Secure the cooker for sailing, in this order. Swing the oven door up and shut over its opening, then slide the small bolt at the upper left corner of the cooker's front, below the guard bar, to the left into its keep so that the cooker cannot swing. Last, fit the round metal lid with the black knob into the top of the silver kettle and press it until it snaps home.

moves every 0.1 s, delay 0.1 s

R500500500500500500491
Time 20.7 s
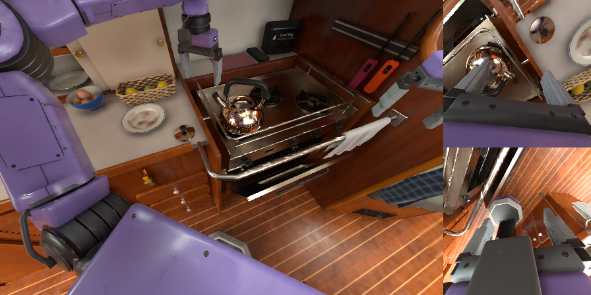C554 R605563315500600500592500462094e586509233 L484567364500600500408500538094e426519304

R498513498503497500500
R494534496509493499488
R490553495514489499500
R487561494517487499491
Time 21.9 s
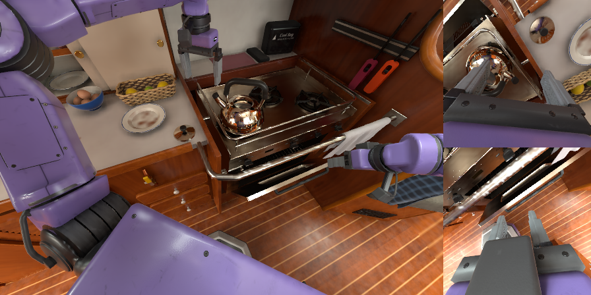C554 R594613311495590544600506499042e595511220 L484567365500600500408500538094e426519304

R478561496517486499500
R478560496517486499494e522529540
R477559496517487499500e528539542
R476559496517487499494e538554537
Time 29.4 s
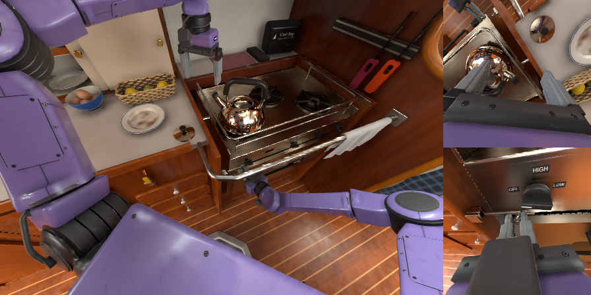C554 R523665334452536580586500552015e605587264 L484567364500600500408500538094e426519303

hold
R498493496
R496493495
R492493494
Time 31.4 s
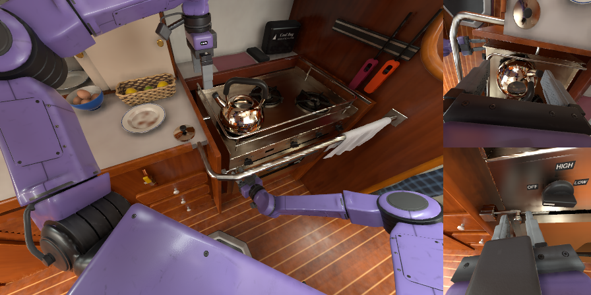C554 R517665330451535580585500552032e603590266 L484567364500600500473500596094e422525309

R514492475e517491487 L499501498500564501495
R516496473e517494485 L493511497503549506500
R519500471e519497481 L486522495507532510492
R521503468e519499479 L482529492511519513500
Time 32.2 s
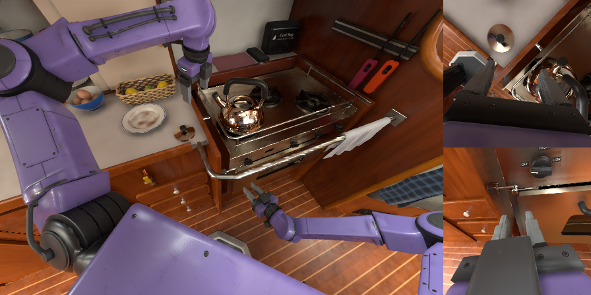C554 R530664310451535580585500552032e615587254 L476580361482597518557495582074e413536313

L480532492512513514496
L480531492512513514500e483518499
L480531492512513514495
R500500500 L481531491512513515500
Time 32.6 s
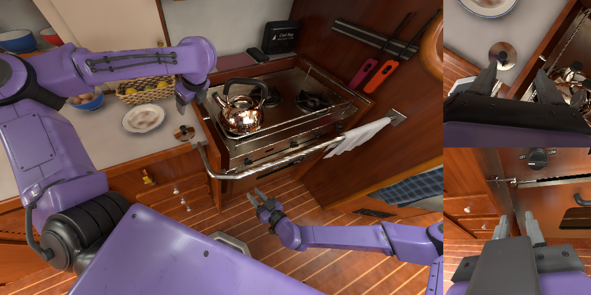C554 R533665306451534580585500552032e618587250 L469591358471589536570494571065e406541312

L481530491512513515495
L482529491512513515500
L484526492512513514500
L489519494508509510500
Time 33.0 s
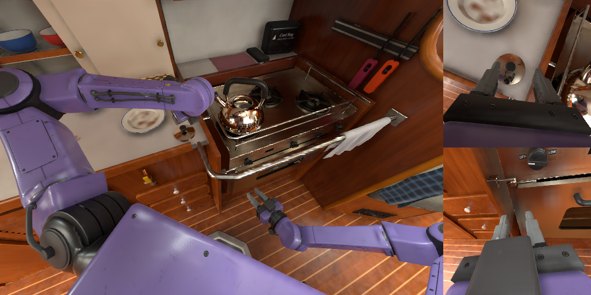C554 R533665306451534580585500552032e618587250 L463601356463576553581498559060e401547312

L494512496
hold
hold
L499500500500500500500
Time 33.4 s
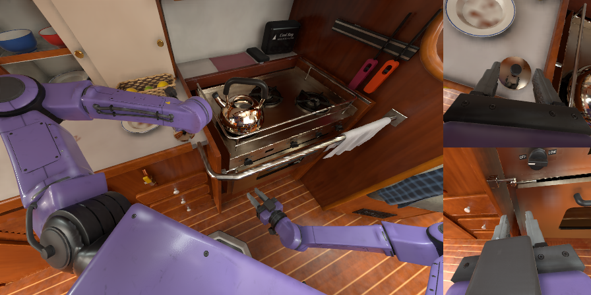C554 R533665306451534580585500552032e618587250 L461605354462571559584500554060e400550311

hold
hold
L497511506500500500494
L494522511500500500489
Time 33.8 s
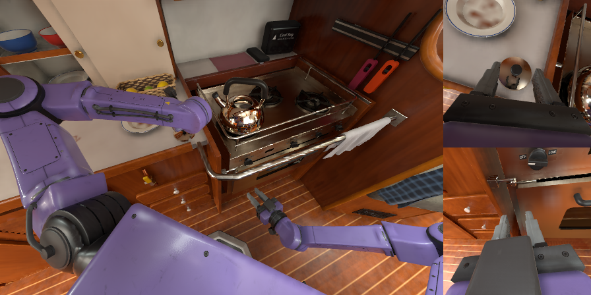C554 R533665306451534580585500552032e619587250 L460605354462571559584500554058e400550311

L491531515e495520503
L491531514500500500497
L494526510
L497520504
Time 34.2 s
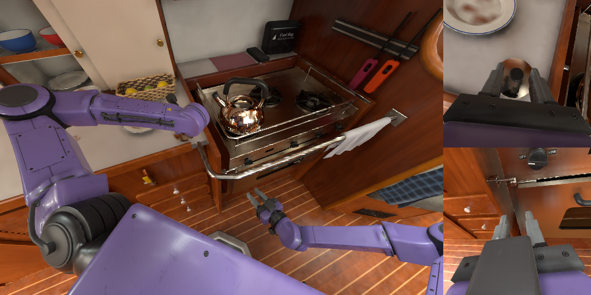C554 R533665306451535580585500552032e619587249 L458614359462571559584500554046e399555312

L500512501
hold
hold
L500500500500500500460
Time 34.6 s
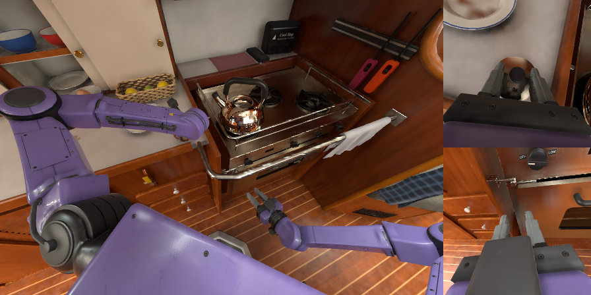C554 R533665306451534580585500552032e618587250 L457619360462571559584500554046e399557313

L500499500500500500460
L500499500500500500460
L500499500500500500490
L500496500500501500490
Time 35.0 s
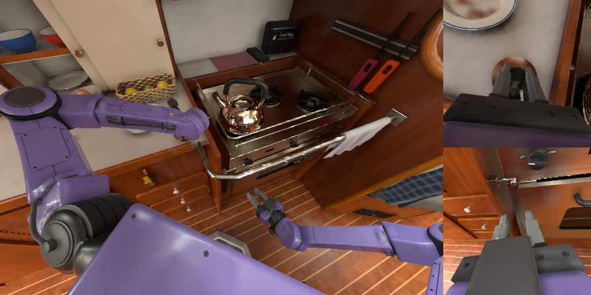C554 R533665306451534580585500552032e618587249 L457619360462571559584500554026e399557313

L500480500500504500490
L502461500501507500500
L506449501501510500500
L513450501500511500500e494493492
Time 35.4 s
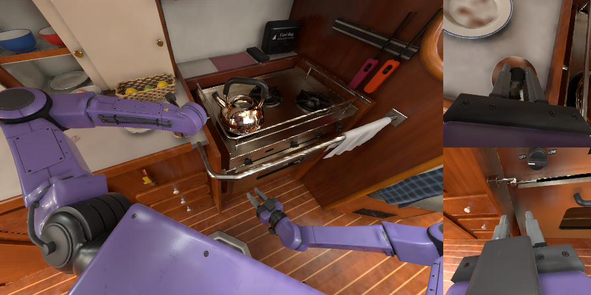C554 R533665306451535580585500552032e618587249 L458611360465571561587500549026e397556311

L527461502500514500500
L542474503500517500500
L556485504500520500500
L565492504500522500500
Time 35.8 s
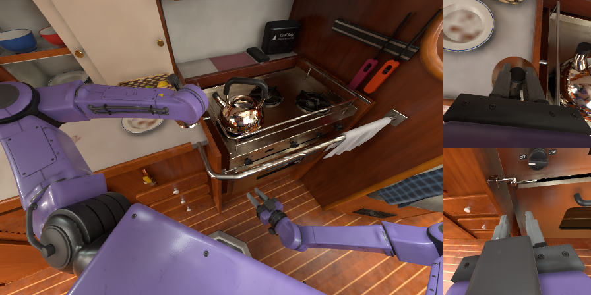C554 R533665306451535580585500552032e619587250 L467598361476571566594500534026e397553310

L569496504500523500500e537488522
L571497503500523499500e538492521
L571498503500523499500e538496520
L571497503500523499500e537498518
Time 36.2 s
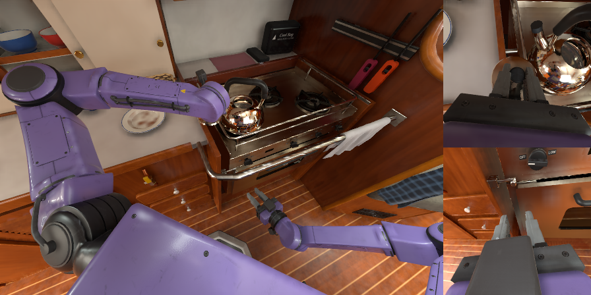C554 R533665306451534580585500552032e618587250 L490597362493571570600501509026e409547317

L569497502500524499500e535500515
L563497502500522499500e531503513
L546499501501516499500
L527499501501509499500
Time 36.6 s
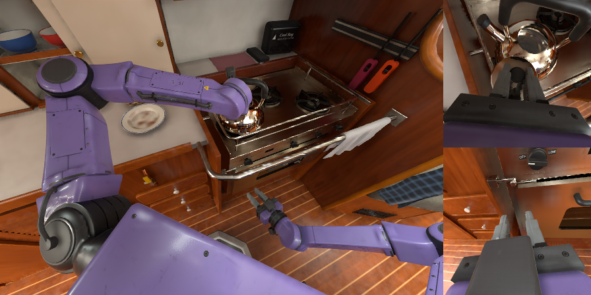C554 R533665306451534580585500552032e618587250 L513595363511571569599501484026e422546323

L511500500
hold
hold
hold
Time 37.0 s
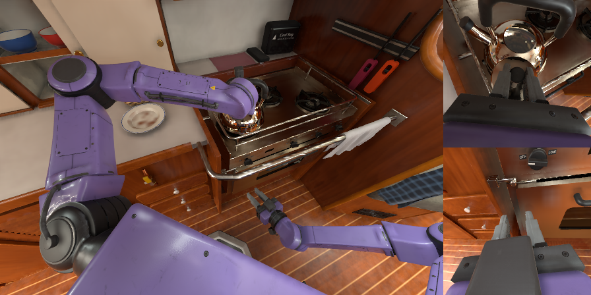C554 R533665306451535580585500552032e618587250 L517595363515571569598500478026e426547324

L504502517
L508504533
L511506547e513512508
L511506550e515514508
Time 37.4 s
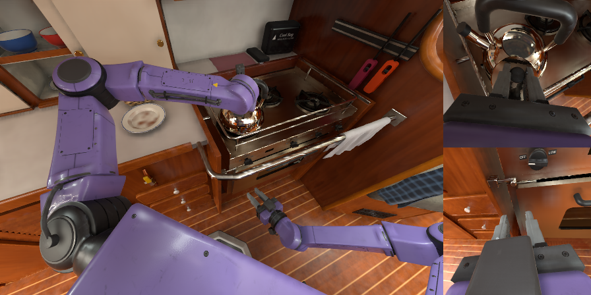C554 R533665306451534580585500552032e618587250 L519596370515571569598500479026e427548325

L510506547e515512507
L509505542e515511506
L508505535e514509505
L506505529e511508504
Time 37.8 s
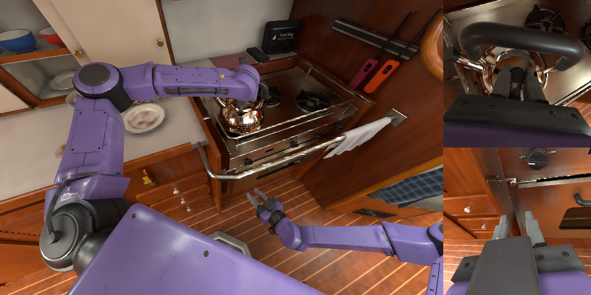C554 R533665306451535580585500552032e618587249 L522598385515571569598500479026e432552327

L504503519e508506503
Le503502501
hold
hold
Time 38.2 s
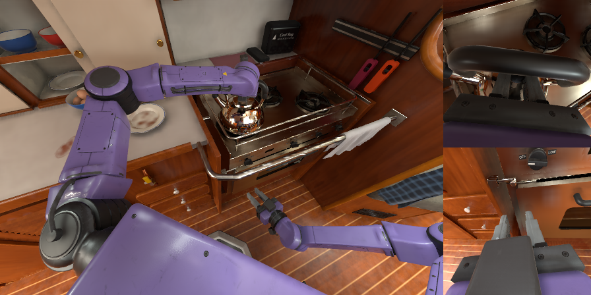C554 R533665306451535580585500552032e618587249 L524600391515571569598500479026e435554328

L500500499
hold
L500504500
L500507500
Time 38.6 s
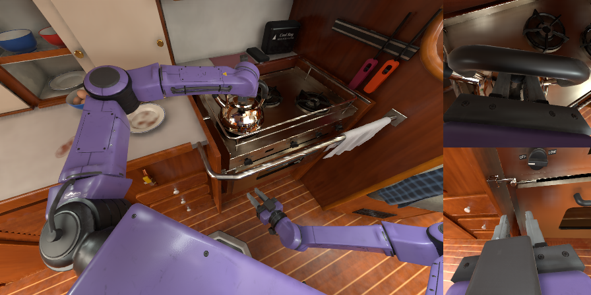C554 R533665306451534580585500552032e618587249 L524600391515571569598500478026e435554328

L500509499
L500508500
L500509500
L500511500
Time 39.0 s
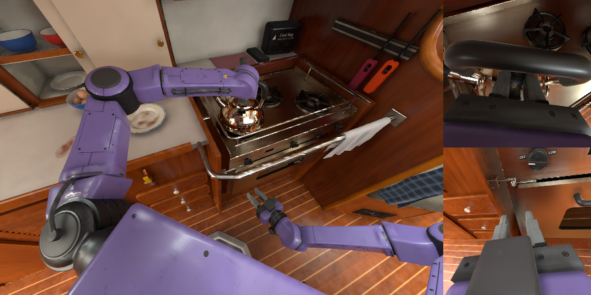C554 R533665306451534580585500552032e619587250 L524601391515570570598500478026e436554329

L500511501
hold
hold
L500505499
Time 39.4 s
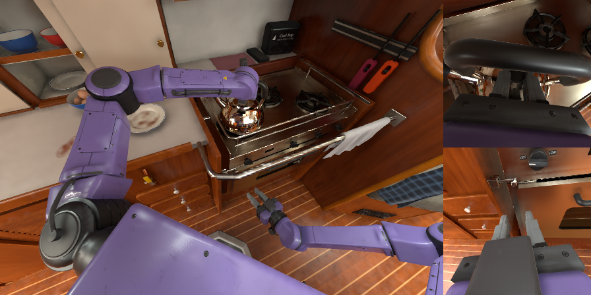C554 R533665306451534580585500552032e619587250 L524601392515569570598500478026e436554329

L499500498
L499499498
hold
hold
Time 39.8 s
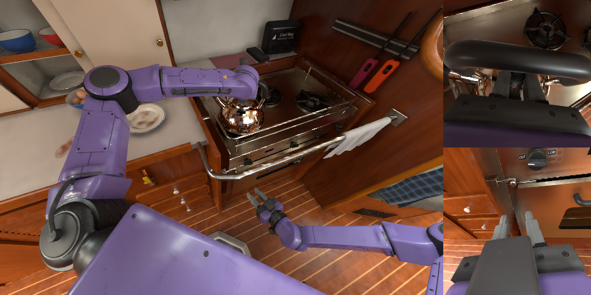C554 R533665306451535580585500552032e618587249 L523601390515570569598500478026e435554328

hold
L500499498499500500524
hold
hold
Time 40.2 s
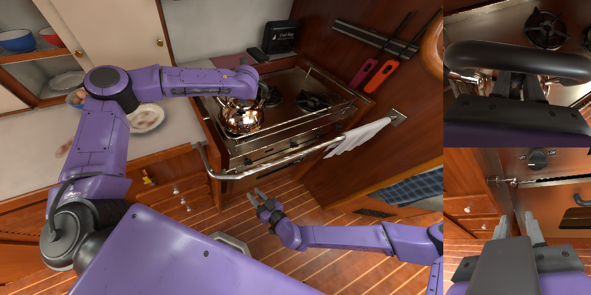C554 R533665306451535580585500552032e618587249 L524601390515571569598500478041e435554328

hold
L498495495e496501500
L496486485
L493479470
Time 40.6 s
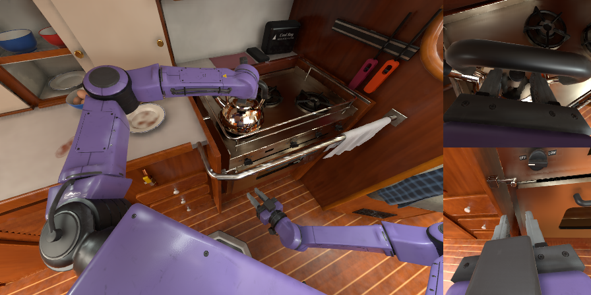C554 R533665306451535580585500552032e618587249 L523601390515571569598500478050e435554328

L490477456
L488480447e481485491
L487484444
L489488452
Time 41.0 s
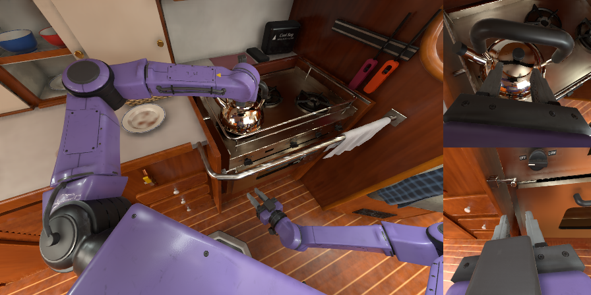C554 R533665306451534580585500552032e618587250 L520593375516571569598500478050e430549326

L493493468
L496497483
R500500500 L499499494
hold
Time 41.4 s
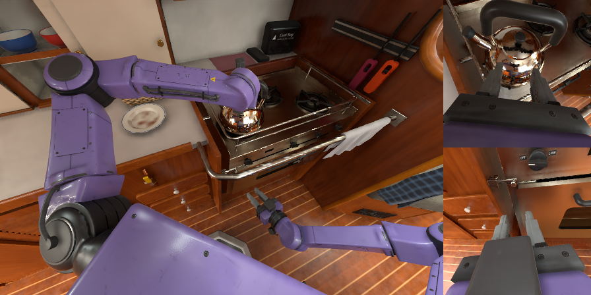C554 R533665306451534580585500552032e618587250 L518591364515571569598500478050e426545324

L500500500500500500500
hold
hold
hold
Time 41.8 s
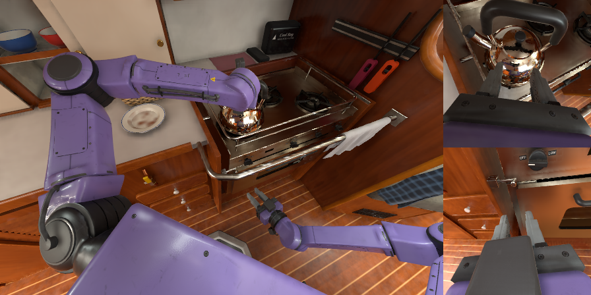C554 R533665306451534580585500552032e618587250 L518591364515571569598500478050e426545323

hold
hold
hold
hold
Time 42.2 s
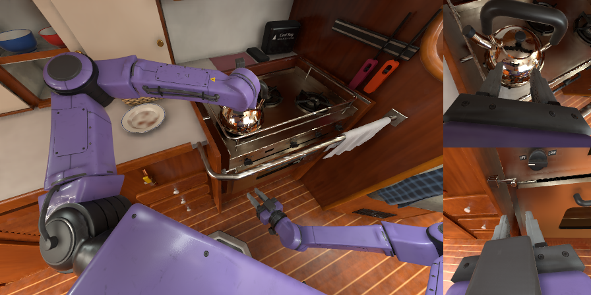C554 R533665306451534580585500552032e618587250 L518591364515571569598500478050e426545323

done
